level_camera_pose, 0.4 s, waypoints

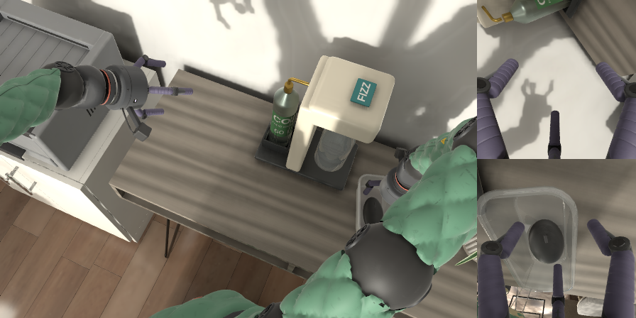R 364 1029 350, -5 100 -2, 94 5 35, 87. L -140 741 505, 65 64 41, -44 76 -48, 101. Camera 1069, 0 91 42, 100 0 0
R591757338495600498594505535087 L465685376565564541456576452101

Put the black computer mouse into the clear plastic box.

R591754338
